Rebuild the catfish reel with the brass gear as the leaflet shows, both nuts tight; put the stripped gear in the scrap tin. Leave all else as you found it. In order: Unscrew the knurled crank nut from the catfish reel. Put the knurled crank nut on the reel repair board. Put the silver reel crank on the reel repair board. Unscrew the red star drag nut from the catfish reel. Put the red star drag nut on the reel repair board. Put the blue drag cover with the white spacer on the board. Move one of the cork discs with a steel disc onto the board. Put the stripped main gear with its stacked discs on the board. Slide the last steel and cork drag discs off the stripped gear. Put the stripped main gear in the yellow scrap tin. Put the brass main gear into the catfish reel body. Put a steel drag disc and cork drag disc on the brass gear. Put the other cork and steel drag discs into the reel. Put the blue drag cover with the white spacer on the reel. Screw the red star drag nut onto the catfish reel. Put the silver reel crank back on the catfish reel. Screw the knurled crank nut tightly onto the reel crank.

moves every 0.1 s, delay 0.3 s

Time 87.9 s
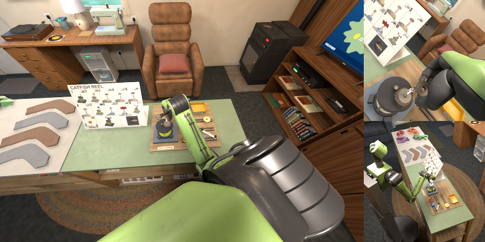C556 R486636352499600503463496593030t515524624i524568625m506570625r490543556e531632280 E469556

R539508505499518499500
R539514506500517500500
R537525505500514500500
R534535504500511500500
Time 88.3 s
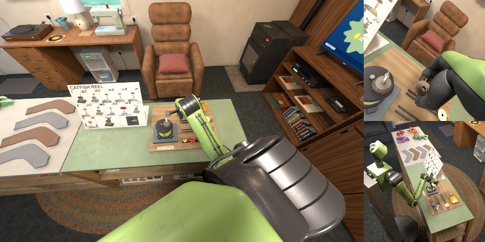C556 R502636354500600503487497599030t515524624i524568625m506570625r490543556e547630282 E469556

R527542503
R519546503500500500500
R512549502500495500500
R508550501500493500500
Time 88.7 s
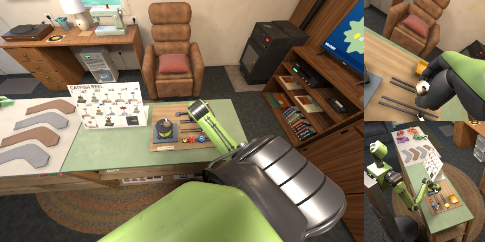C556 R518647355500600503509497600030t515524624i524568625m506570625r490543556e563627279 E469556

R504545499500492500500
R502538499501493500500
R501530500501495500500
R500521500500497500500
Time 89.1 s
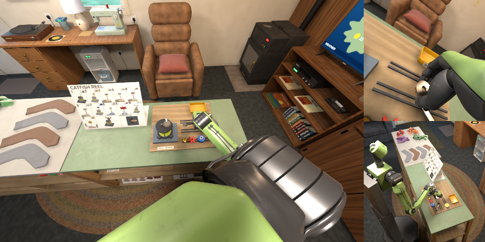C556 R524669356500600503505497600030t515524624i524568625m506570625r490543556e569627271 E469556

R499511500500498500500
hold
hold
hold
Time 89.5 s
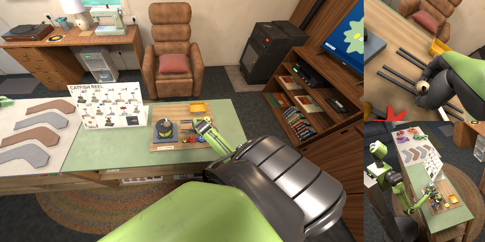C556 R525682356500600503497497600030t515524624i524568625m506570625r490543556e567628268 E469556

Rt500508498i500496499m500496499
R500501500t500503500i500499500m500499500
Rt500499500i500501500m500501500
Rt500498500i500502500m500502500
Rt500496500i500503500m500503500
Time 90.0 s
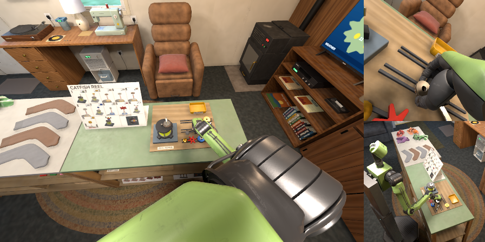C556 R525683356500600503496497600030t515524624i524568625m506570625r490543556e566628268 E469556

R501499500t500495500i500504500m500504500
R501490500500502500500t500492500i500506500m500505500r500498504
R500478500500504500500i500504500m500503500r500497506
R499467500500506500500t500491500i500509500m500508500r500497507
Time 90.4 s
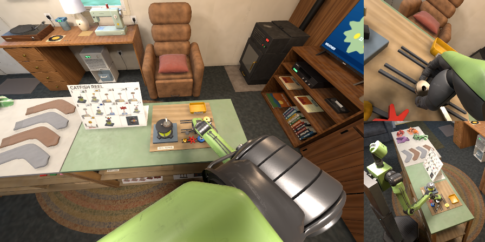C556 R525683356500600503496497600033t515523624i524571626m506572625r490543556e566628268 E469556

R499459501500507500500r500499505
R496453501500508500500r500500504
R493450500499508500500
R488450499499506499500
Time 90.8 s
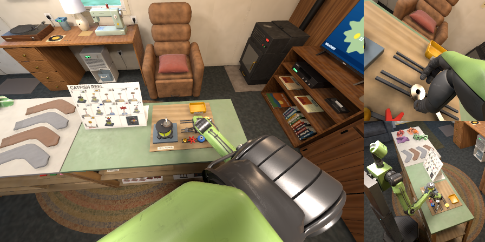C556 R525675356500600503501497600048t515515624i524578626m506578625r490540561e568627269 E469556

R483451498r500500501
R474456497499496500500
R467463496499490500500
R463474495499486500500
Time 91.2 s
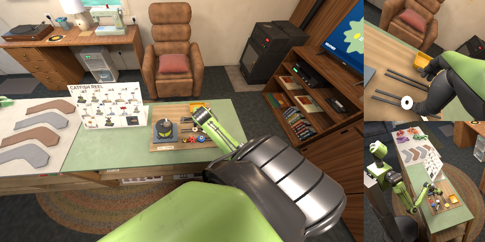C556 R522653356500600503512497599058t514510624i524583626m506583625r490540565e567626277 E469556

R462484495499483500500
R462490495499482500500
R462495495499482500500
R461499495499483500500
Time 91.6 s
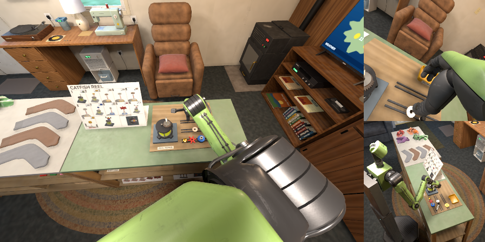C556 R509637354500600501500499600058t515510624i524583626m506583625r490540566e552629284 E469556

R461501495500483500500
R465502495500485500500
R472502496500488500500
R483501497500493500500
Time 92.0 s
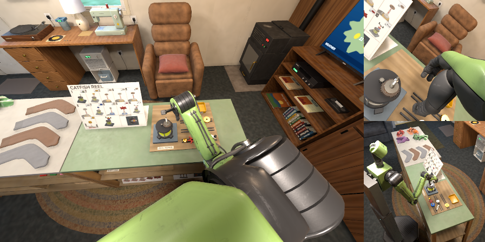C556 R492635353500600500473500596058t515510624i524583626m506583625r490540566e535631283 E469556

hold
hold
R500500500
R500502500
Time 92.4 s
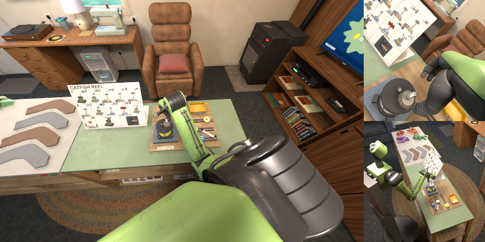C556 R481635351500600500456501590058t515510624i524583626m506583625r490540566e525631282 E469556

R500509500
R500518500500500500500
R500525499
R500528499
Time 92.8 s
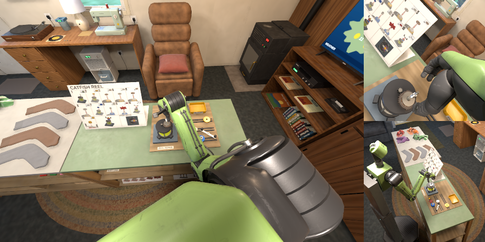C556 R481636351500600500456500590058t515510624i524583626m506583625r490540566e524631282 E469556

R500529500
R500528500
R500523499
R500518499500499500500t500505500i500496500m500496500
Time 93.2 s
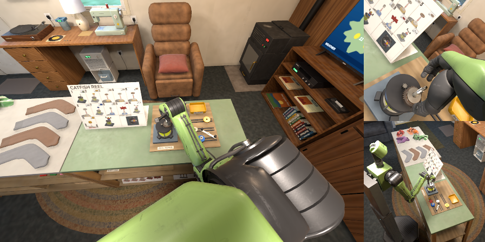C556 R481646351500600499456501590058t515510624i524583626m506583625r490540566e527632277 E469556

R500510500t500506500i500495500m500495500
R500504500m500495500
R500501500t500504500i500495500m500495500
Rt500504500i500494500m500495500
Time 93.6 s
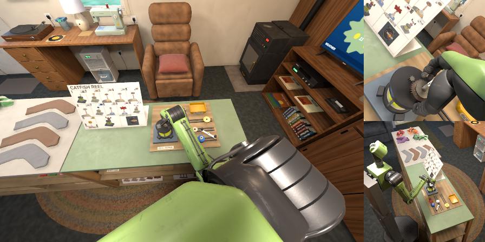C556 R481656351500600499455501589057t515511624i524582626m506583625r490540566e529633273 E469556

Rt500499500m500499500
Rt501503500i499499500m500499500
R500500500t501508499i499498499m500497499r500500498
Rt501513499i499496499m500495499r500500497
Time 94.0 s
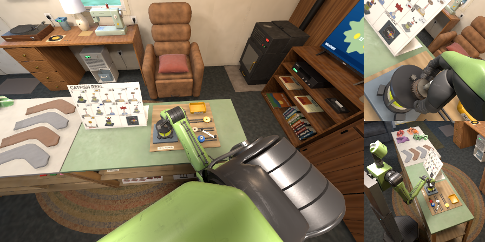C556 R481657351500600500455501589047t515515624i524576626m506577626r490540566e529633272 E469556

hold
Rt501512498i500494499m500494498r500500497
Rt500512498r500500497
Ri499493499
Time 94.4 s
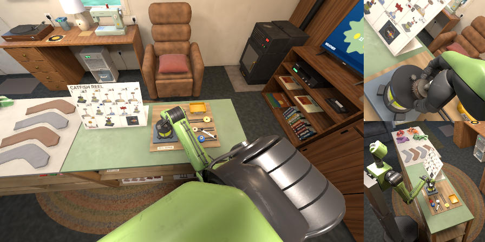C556 R481657351500600499455501589045t515516624i524576625m506577625r490540564e529633272 E469556

Rm500494499r500501497
R500498500
R500496500
R500491500r500501497
R500485500
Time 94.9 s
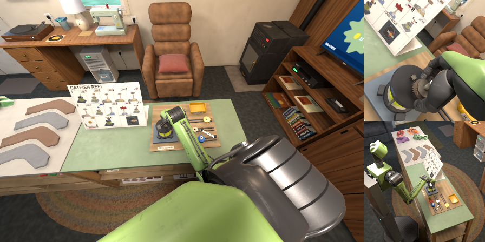C556 R481657351500600499455501589045t515516624i524576625m507577625r490541559e529633272 E469556

R500479500
R500475500500501500500
R500472500
R500472500
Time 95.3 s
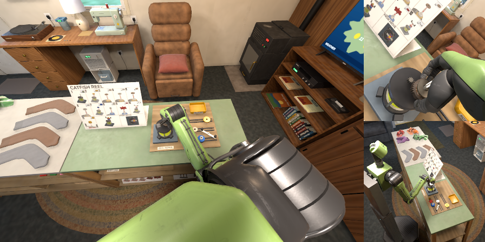C556 R481652351500600500455501589045t515516624i524576625m507577625r490542556e529633273 E469556

R500473500
R500476500
R500485500
hold
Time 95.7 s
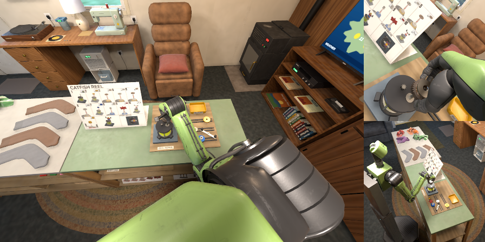C556 R481641351500600500456500590045t515516624i524576625m507577625r490542556e526632278 E469556

hold
hold
R510499505500506500500
R522498511500512501500
R530497515500515500500
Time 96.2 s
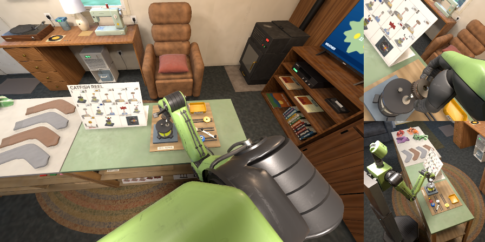C556 R481636351500600499456501590045t515516624i524576625m507577625r490542556e524631282 E469556

R533497517500517500500
R534498517500518500500
R534500517500518500500
R534502517500518500500
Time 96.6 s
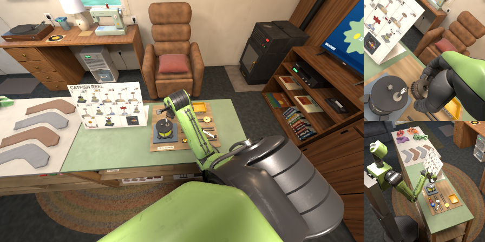C556 R489635355500600499470501595045t515516624i524576625m507577625r490542556e532630285 E469556

R534504517500518500500
R535508517500518499500
R535513517500517499500
R535521517501516500500
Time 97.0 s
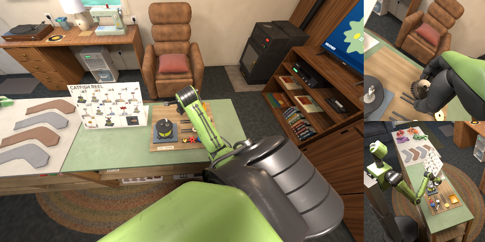C556 R503635362500600499497501600045t515516624i524576625m507577625r490542556e544627291 E469556

R534530517501514500500
R529539514500509500500
R523544511
R515548506500498500500
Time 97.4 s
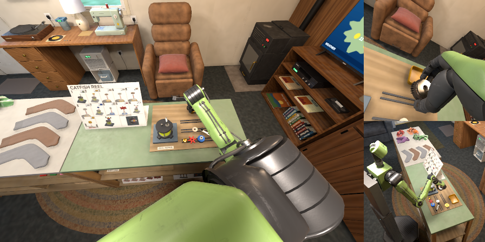C556 R518642370500600500523500597045t515516624i524576625m507577625r490542556e555624293 E469556

R510550503500494500500
R505547501501492500500
R502540500501492500500
R500531500500493500500
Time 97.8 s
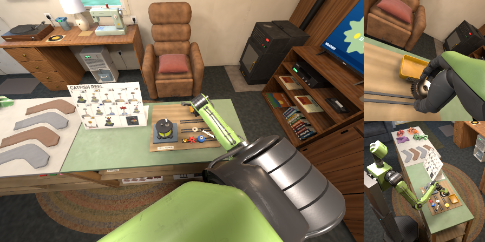C556 R528661375500600499530501595045t514516624i524576625m507577625r490542556e561624289 E469556

R499522500500495500500
R499511500
hold
hold
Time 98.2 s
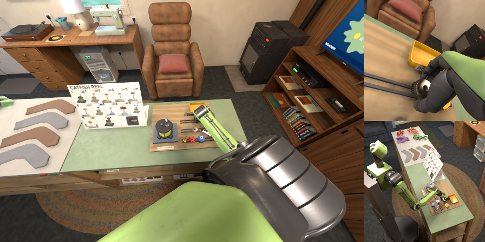C556 R530679375500600499520501598045t514516624i524576625m507577625r490542556e560626285 E469556

R500499499
R500500499t501509499i500496500m499495499r500501500
R499500500t500503500i500499500m500498500
R499501500t500499500i500501500m500501500r500499500
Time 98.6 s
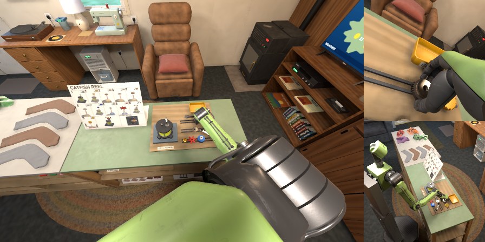C556 R530682375500600499518501598045t514516624i524576625m507577625r490542556e559626285 E469556

Rt500498500i500502500m501502500r500499500
Rt500497500i500503500m500504500
Rt500496500i500504500m500504500
R500498500t500496500i500505500m500504500r500499504
R500491500500501500500r500499505
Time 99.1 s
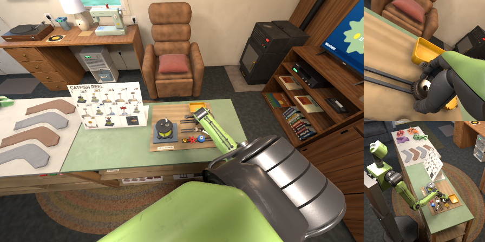C556 R530682375500600499518501598048t514515624i524577625m506578626r490542556e559626285 E469556

R500483500500503500500r500500507
R500477499500504500500r500499506
R500475500500505500500
R500484500
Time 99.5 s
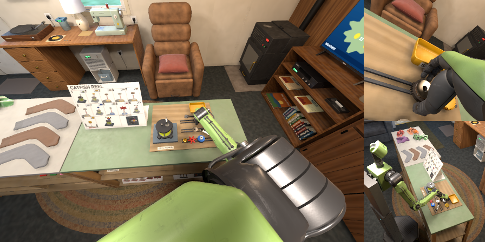C556 R530681375500600500518500598057t514511624i524582626m507583626r490541559e560626285 E469556

Rr500500501
R500500500t501500500
hold
hold
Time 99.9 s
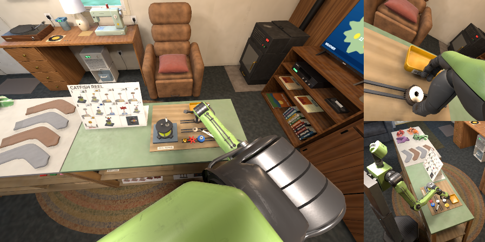C556 R530672375500600500524500597058t514510624i524583626m507583626r490540565e561625286 E469556

Rt500498501i499504501m499495498
Rt500491501i497511501m498481489
Rt500484500i494518499m499464468
Rt500481498i493517497m500468460
Ri494511497m501482463
Rm501495480
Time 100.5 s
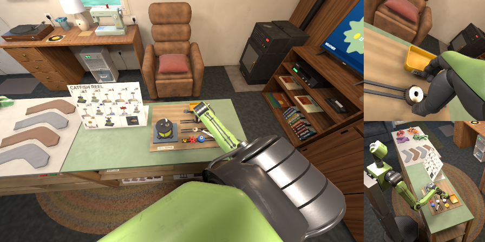C556 R530672375500600500524500597060t515507625i523588627m506575622r490540566e561625286 E469556

hold
Rm500500497
hold
Rm500500499
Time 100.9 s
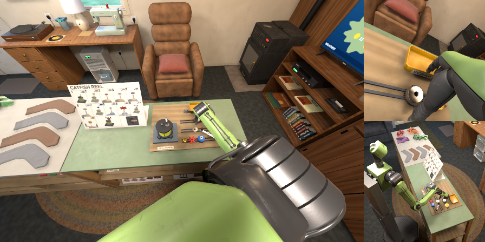C556 R530672375500600500524500597071t515489623i515605624m506543577r490540566e561625286 E469556

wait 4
R500501500t500505501i500488502
R500502500t500511501i500482497
R500503500500499500500t500513501i500484495
R500503500t500512498i500487485
R501503500t500511493i501489486
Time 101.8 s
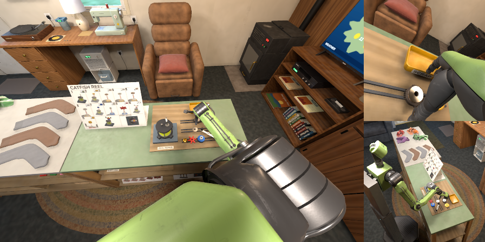C556 R530672375500600500524500597065t515491624i515598625m506543574r490540566e561625286 E469556

R501503500t500512485i500496493
R500503500500499500500t501510485i501497496
R500503499t500505494i500500499
R500502499t499501503i501495497m500500499r500500499
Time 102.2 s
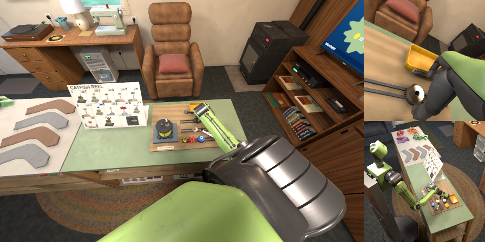C556 R530674375500600500523500597038t515508620i516578610m506543574r490540566e561625286 E469556

R500502500t500502497i500499499m500501500r500500501
R500503500t500502497i500499499m500500499r501500500
R500503500500499500500t501500495i500501500m500500501r500500501
R501503500t499498500i500499500
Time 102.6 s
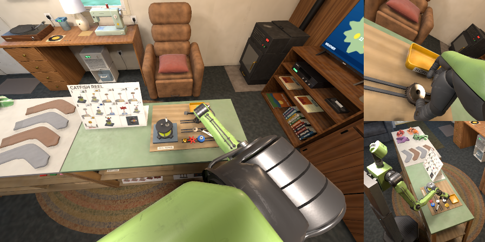C556 R530675375500600500523500597030t515515612i516576607m506543574r490540565e561625286 E469556

R501503500t499501501i500497500m500500499r500500499
R500503500t500501500i500499500m500500499r500500499
R500503500t501504499i500498500
R500502500500499500500t501501498i500503501m500500501r500500501
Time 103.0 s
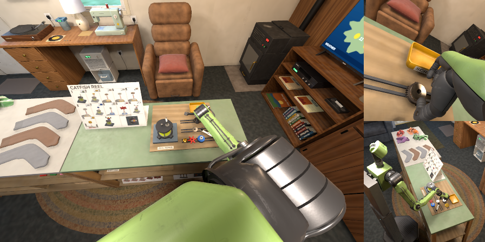C556 R531676375500600500522500598029t516515608i516575607m506544575r490540566e561626286 E469556

R500503500
R500507500500499500500
R500511500500498500500
R500512500500498500500
